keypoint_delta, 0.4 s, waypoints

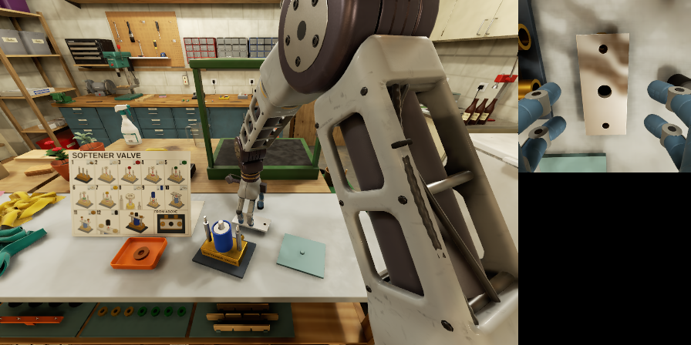R -28 482 493, -1 100 0, 33 0 94, 80, tips 19 -48 146, 18 48 146, -18 48 146, -18 -48 146. Camera 551, 0 54 84, 100 0 0

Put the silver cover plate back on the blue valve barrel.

R500517499498501498502499506t500500500i500500500m500500500r500500500
